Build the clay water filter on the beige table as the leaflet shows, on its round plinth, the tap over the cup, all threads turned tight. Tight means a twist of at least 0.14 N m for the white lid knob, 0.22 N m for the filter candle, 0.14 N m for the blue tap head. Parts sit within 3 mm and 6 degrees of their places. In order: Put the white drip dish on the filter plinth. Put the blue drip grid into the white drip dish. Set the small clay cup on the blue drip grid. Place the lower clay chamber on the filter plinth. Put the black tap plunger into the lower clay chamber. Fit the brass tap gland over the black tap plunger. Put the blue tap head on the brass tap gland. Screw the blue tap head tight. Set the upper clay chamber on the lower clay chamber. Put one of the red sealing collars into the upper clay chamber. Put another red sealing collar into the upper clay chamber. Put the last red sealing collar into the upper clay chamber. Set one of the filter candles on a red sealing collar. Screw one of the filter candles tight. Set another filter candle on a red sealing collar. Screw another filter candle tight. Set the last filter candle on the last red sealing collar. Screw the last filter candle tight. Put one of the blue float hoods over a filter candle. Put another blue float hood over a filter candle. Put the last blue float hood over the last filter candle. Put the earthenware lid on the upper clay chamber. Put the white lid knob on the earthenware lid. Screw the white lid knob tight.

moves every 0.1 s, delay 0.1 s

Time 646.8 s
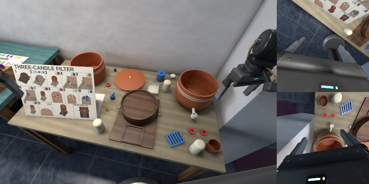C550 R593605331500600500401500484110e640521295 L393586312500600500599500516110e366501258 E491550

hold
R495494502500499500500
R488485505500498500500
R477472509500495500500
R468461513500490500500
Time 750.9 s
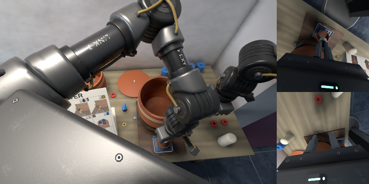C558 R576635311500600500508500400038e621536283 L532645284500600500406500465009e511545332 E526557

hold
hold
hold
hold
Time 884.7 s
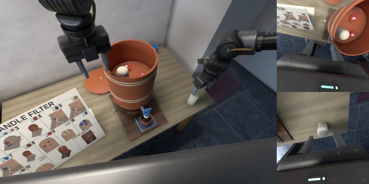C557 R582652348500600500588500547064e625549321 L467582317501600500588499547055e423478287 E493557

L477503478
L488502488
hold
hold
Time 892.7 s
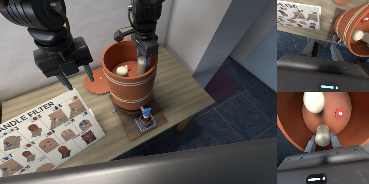C558 R507600346500600500453500588044e562506329 L459583309500600500587500549055e412478282 E493557

hold
hold
R500502501
R500505501
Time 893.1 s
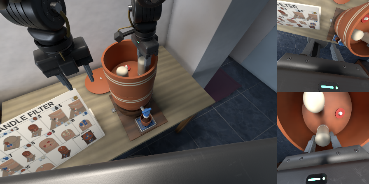C558 R507601346500600500453500588044e562506329 L459583309500600500587500549055e411478282 E493557

R500507501
R500508500
hold
hold
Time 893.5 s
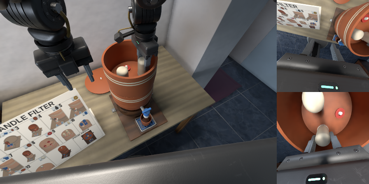C557 R507602347500600500453500588044e561507330 L459583309500600500587500549055e411478283 E493557

hold
R500504500
R500501500
R500497500
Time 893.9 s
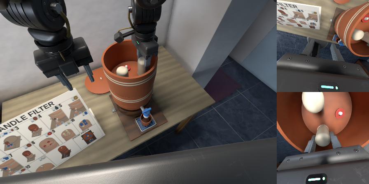C557 R507601346500600500453500588044e561507330 L459583309500600500587500549055e412478283 E493557

R500494500
R500493500
hold
hold
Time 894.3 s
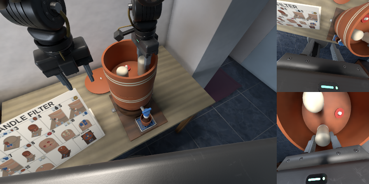C558 R507600346500600500453500588044e562506329 L459583309500600500587500549055e412478282 E493557

hold
R499502499 L500500500
R499503498
hold
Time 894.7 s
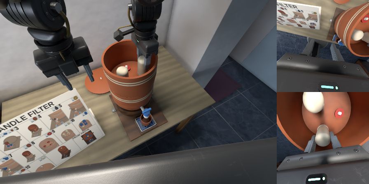C558 R506600346500600500453500588044e562506329 L459583309500600500587500549055e411478282 E493557

R500500499
hold
hold
R500502499
R500505499
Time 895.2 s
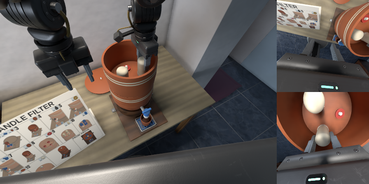C558 R506601346500600500453500588044e562506329 L459583309500600500587500549055e411478282 E493557

R500507499
R500507500
R500505500
hold
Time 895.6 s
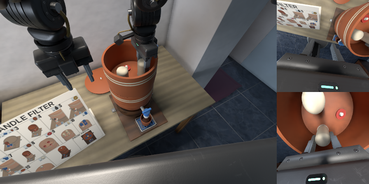C558 R506603345500600500453500588044e561508330 L459583309500600500587500549055e412478282 E493557

hold
hold
R500501500501523500500
R500501500501547500500
R500501500501561500500e503509504
